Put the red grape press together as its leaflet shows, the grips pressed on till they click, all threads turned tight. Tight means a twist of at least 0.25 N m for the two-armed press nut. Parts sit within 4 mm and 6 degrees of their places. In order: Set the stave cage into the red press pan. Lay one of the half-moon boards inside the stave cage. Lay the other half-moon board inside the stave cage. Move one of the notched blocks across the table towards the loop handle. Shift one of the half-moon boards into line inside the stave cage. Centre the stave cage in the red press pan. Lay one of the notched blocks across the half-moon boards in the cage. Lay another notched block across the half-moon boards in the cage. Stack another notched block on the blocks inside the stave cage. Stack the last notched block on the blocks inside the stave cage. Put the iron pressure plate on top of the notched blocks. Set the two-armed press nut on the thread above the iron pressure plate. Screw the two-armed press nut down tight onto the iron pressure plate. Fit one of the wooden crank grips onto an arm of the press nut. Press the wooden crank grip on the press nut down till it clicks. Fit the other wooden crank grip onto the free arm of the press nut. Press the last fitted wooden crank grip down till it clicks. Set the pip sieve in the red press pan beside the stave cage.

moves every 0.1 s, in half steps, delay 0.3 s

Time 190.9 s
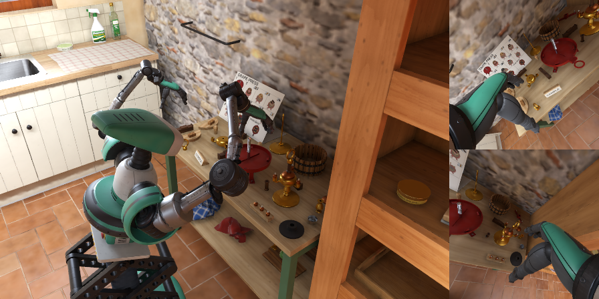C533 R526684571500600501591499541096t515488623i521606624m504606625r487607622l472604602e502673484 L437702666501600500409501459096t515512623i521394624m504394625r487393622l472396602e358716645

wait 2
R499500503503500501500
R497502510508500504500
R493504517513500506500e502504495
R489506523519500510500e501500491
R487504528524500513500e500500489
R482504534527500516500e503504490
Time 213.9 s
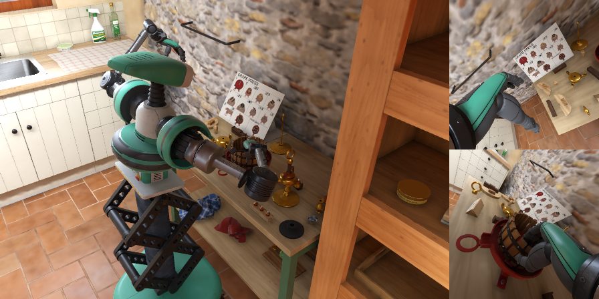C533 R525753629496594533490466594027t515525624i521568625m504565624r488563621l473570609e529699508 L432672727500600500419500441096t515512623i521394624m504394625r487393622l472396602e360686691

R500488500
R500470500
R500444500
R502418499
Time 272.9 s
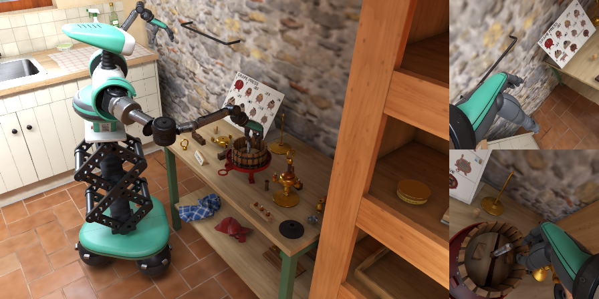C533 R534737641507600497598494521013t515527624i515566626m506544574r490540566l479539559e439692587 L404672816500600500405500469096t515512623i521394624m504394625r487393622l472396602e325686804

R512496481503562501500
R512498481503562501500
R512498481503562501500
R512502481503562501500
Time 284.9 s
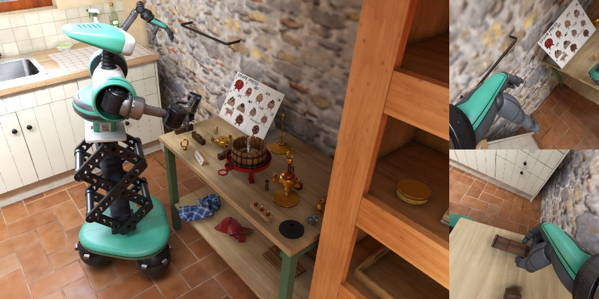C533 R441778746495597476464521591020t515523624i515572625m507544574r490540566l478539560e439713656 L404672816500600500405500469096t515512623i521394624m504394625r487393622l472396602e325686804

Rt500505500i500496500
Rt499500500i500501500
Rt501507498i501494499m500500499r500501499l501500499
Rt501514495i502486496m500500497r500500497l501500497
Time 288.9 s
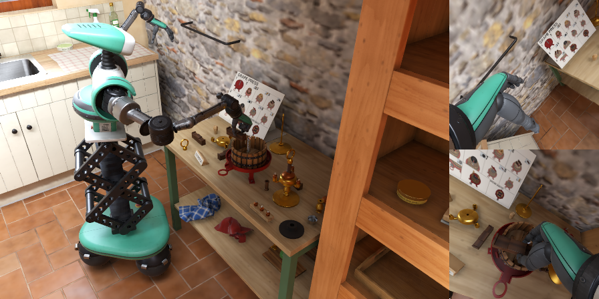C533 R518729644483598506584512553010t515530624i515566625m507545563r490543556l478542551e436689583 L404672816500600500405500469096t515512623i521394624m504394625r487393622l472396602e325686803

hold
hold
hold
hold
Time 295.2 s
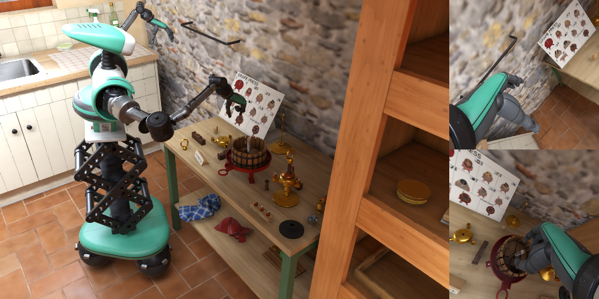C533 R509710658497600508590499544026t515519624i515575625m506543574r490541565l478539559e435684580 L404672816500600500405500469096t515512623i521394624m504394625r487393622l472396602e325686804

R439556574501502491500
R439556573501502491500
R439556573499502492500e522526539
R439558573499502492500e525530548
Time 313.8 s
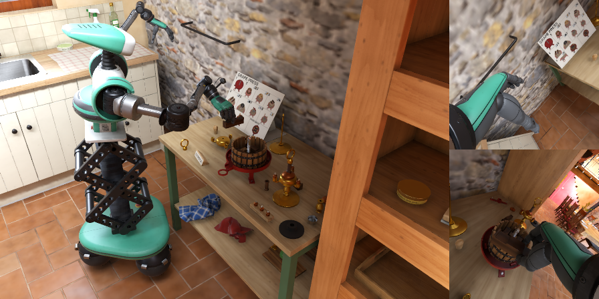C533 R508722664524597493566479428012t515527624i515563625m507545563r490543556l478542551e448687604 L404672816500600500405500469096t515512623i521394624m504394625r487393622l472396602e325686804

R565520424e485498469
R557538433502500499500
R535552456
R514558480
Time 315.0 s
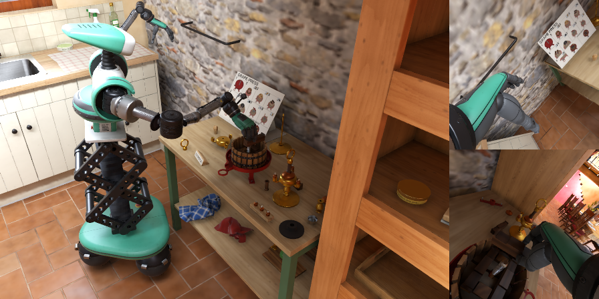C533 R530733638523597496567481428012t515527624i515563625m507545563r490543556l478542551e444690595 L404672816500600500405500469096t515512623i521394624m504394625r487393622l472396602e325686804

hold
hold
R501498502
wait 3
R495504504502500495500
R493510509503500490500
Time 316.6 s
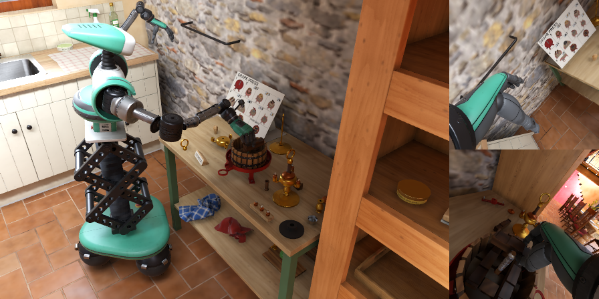C533 R529742640528596497566478428012t515527624i515563625m507545563r490543556l478542551e443693595 L404672816500600500405500469096t515512623i521394624m504394625r487393622l472396602e325686804

R501514497
R500506500
hold
hold
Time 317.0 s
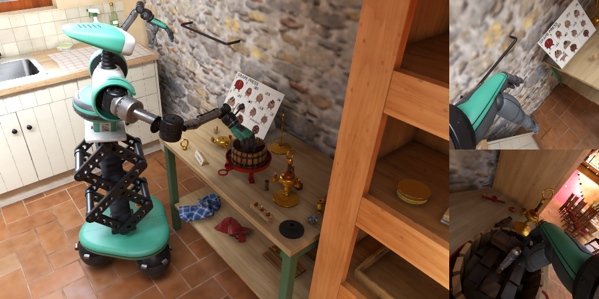C533 R530747639528596497566478428012t515527624i515563625m507545563r490543556l478542551e443695595 L404672816500600500405500469096t515512623i521394624m504394625r487393622l472396602e325686803

hold
R499502498503502501500
R499504496503502503500
R499506498
R499508498
R498510501
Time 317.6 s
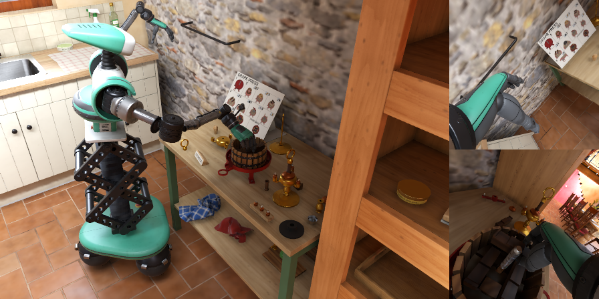C533 R530748639527596498566480427012t515527624i515563625m507545563r490543556l478542551e443695595 L404672816500600500405500469096t515512623i521394624m504394625r487393622l472396602e325686803

R498510501
R500506500
R500502500
R500502500
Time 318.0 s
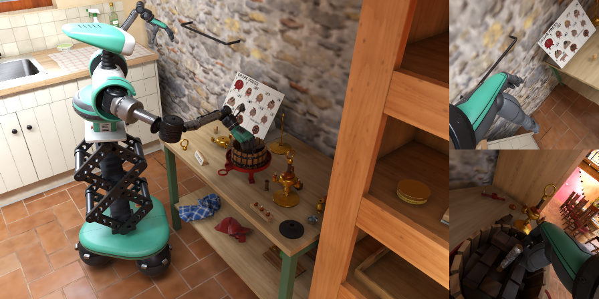C533 R529750639526596498566480427012t515527624i515563625m507545563r490543556l478542551e443696595 L404672816500600500405500469096t515512623i521394624m504394625r487393622l472396602e325686803

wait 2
Rt502516495i502485495
Rt501506499i501494499
Rt500499500i500501500
Rt500499500i500501500
Rt500498500i500501500
Rt500498500i500502500
Rt500497500i500503500
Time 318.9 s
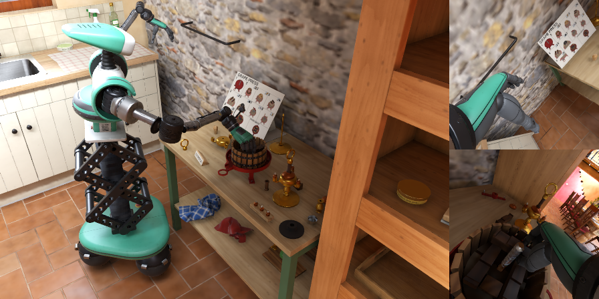C533 R529751639527596498566480427014t515526624i515565626m507545563r490543556l478542551e443696596 L404672816500600500405500469096t515512623i521394624m504394625r487393622l472396602e325686803

hold
Rt500499500i500503500m500499504r500498503l500499503
Rt500501500m500498507r500499503
R500496500m500498507r500498506l501498506 L500502500
R500478500m499500506l501499503 L504518501501500497500
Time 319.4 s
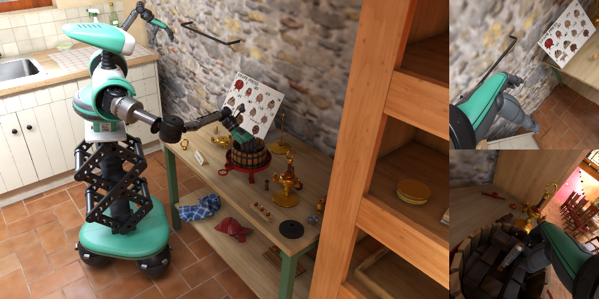C533 R529751639526596498566480427019t515523624i515568626m507545563r490543556l478542551e443696596 L404672816500600500405500469096t515512623i521394624m504394625r487393622l472396602e325686803

R499454498m499500505l500500502 L510538503501500496500
R496432495496494499500m500500502r500500502l500500502 L513566506503500490500
R492422494493484498500m500500502r500500502 L517590507505500485500
R483424487489478498500r500500502 L521604505507500483500
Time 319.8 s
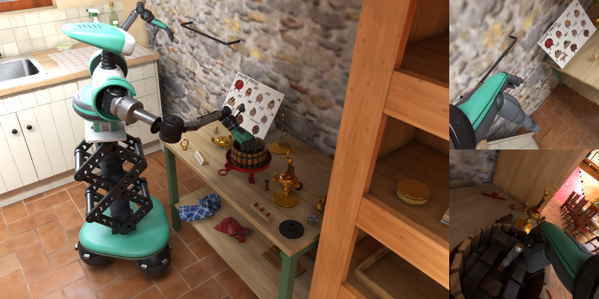C533 R529749639527596498566480427018t515524624i515570626m507543570r490541562l479539556e443695595 L405674816501600500405501469096t515512623i521394624m504394625r487393622l472396602e325687803

R476432481486472496500r500500502l500500502e475468452 L523604505506500481500
R473438478486470496500 L521604505506500481500e474594444
R472440476486470496500 L522606507508500480500e471584436
R472440476485470495500r500499501l501500501 L522606507508500480500e474578431
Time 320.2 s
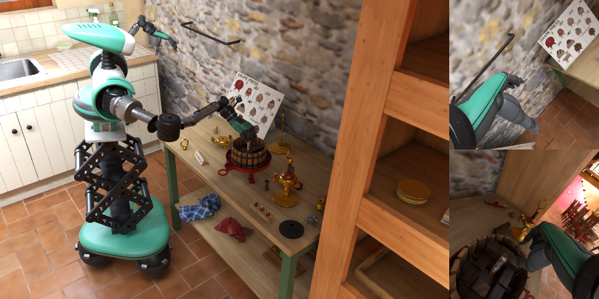C533 R527734638528596496572476435018t515524624i515570626m506543573r490541564l478539558e441690590 L409691818511599503406511469096t515512623i521394624m504394625r487393622l472396602e322705798

R472442476487470494500 L522604507506500481500e477568430
R472442476487470494500 L519590506505500483500
R472440476488470491500 L517572505503500490500
R475446477491476493500 L509544501
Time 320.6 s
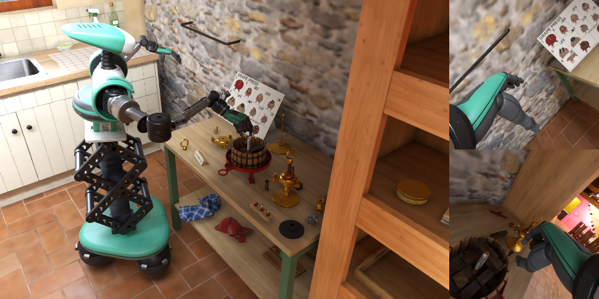C533 R522720632533594492583467456018t515524624i515570626m506543574r490541566l478539559e433684578 L415714819525596508408526470096t515512623i521394624m504394625r487393622l472396602e317724785

R478452480494484496500 L503514501501500497500
R488470489497490499500
L500498500
R500500500500500500500
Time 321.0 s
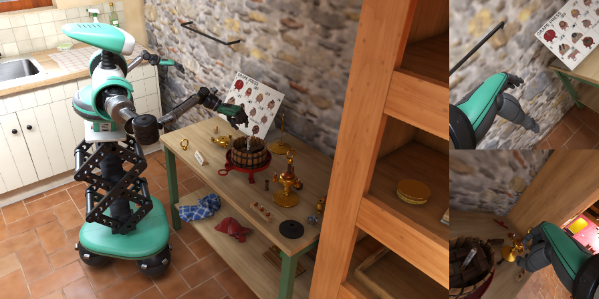C533 R516708627540591491588459477018t515524624i515570626m506543574r490540566l479539560e422681569 L418729820532594510411534471096t515512623i521394624m504394625r487393622l472396602e315731776

hold
hold
Li499500500m500505500r500501500
Li497500500m500529496r500518501l500505503
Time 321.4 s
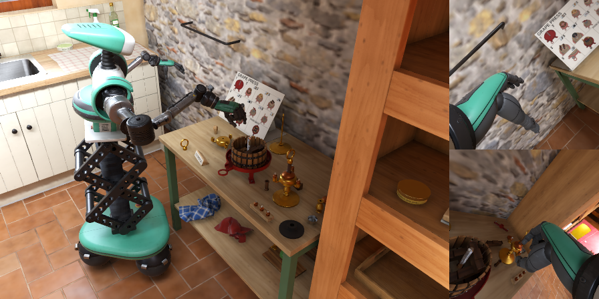C533 R514704626541591492589458482018t515524624i515570626m506543574r490540566l479539560e419680567 L418730820533594511411535471096t515512623i521394624m504394625r487393622l472396602e314732775

Li496500500m501553477r501548490l503533506
Li495500500m502552460r502562461l507560489
Lm502531456r502544449l507557460
Lm501511471r501517458l502529455
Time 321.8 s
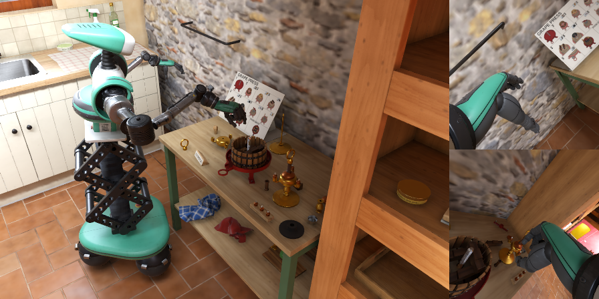C533 R514704626541591492589458481018t515524624i515570626m506543574r490540566l479539560e419680567 L418730820533594511411535471093t515512623i519394624m504413624r488405623l472399604e314732775

hold
Lr501500494l501499489
Lr501500498l501500496
Lr500500498l501500497 B500499500
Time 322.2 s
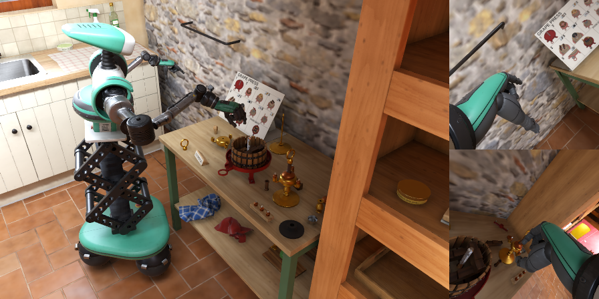C533 R514704626541591492589458481018t515524624i515570626m506543574r490540566l479539560e419680567 L418729820533594511411535471072t515512623i515395624m506456576r489460570l478462567e314732775

Lr500500499 B501495500
B502489500
B503482500
B504475500
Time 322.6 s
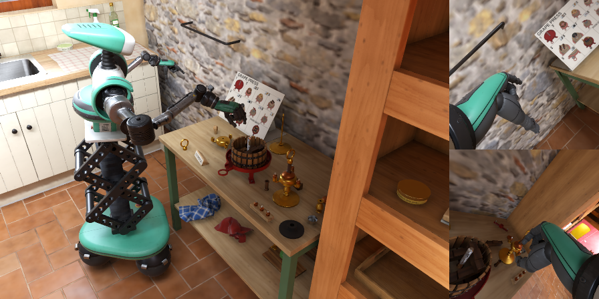C533 R514704625542591492589458481018t515524624i515570626m506543574r490540566l479539560e420680566 L419730820533594511411535471072t515512623i515395624m506457574r490460566l479461560e315732775

B505469501
B506463501
B507458500
B509453500
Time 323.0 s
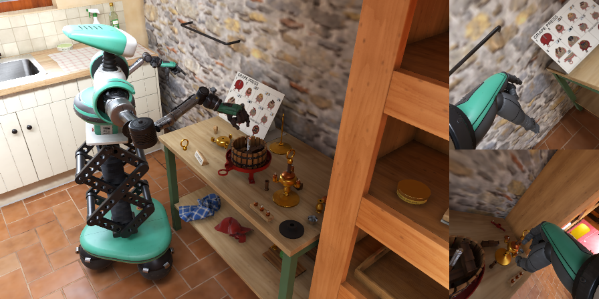C533 R518704618542591492589458481018t515524624i515570626m506543574r490540566l479539560e423680560 L422730813533594511411535471072t515512623i515395624m506457574r490460566l479461560e318732769

B509448501
B510443501
R501500497 B510439500
B511436500
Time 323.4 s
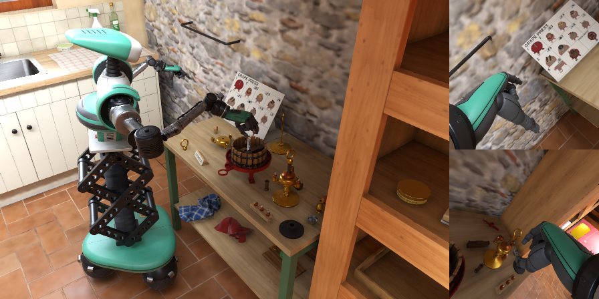C533 R528704602542591492589458482018t515524624i515570626m506543574r490540566l479539560e431680545 L431730796533594511411535470072t515512623i515395624m506457574r490460566l479461560e326732753

B511434501
B512432501
B512430501
B512429501
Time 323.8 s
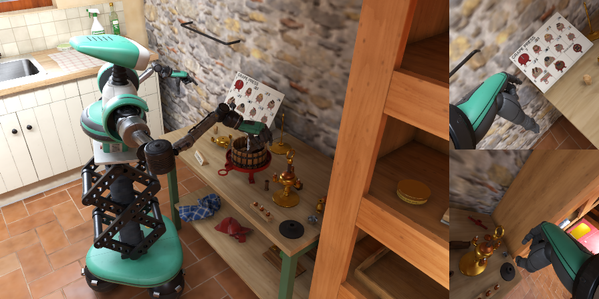C533 R540704578542591492589458482018t515524624i515570626m506543574r490540566l479539560e444680521 L444729772533594511411535470072t515512623i515395624m506457574r490460566l479461560e338732730

B512429501
B512430500
B512431500
B512433501
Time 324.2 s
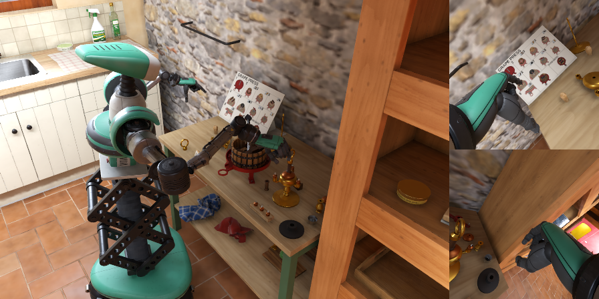C533 R555704551541591492589458482018t515524624i515570626m506543574r490540566l479539560e459680495 L458730745533594511411535470072t515512623i515395624m506457574r490460566l479461560e352732703

B511435501
B511438501
B510441501
B509445501
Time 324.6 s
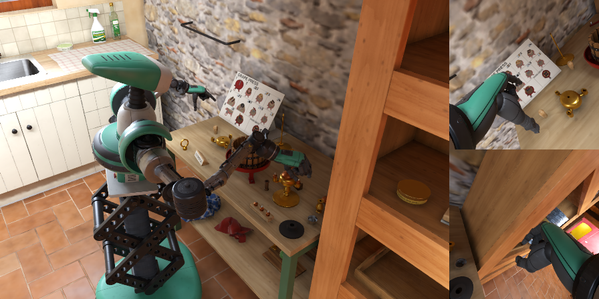C533 R570704525541591492589458482018t515524624i515570626m506543574r490540566l479539560e474680468 L472729719533594511411535470072t515512623i515395624m506457574r490460566l479461560e367732676

B508450500
B508455500
B507461500
B506466501
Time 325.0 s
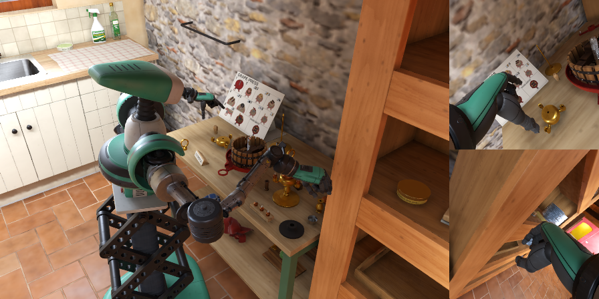C533 R582704503541591492589458482018t515524624i515570626m506543574r490540566l479539560e486680446 L484729696533594511411535470072t515512623i515395624m506457574r490460566l479461560e379732653

B505472500
B504479500
B502486500
B501492500
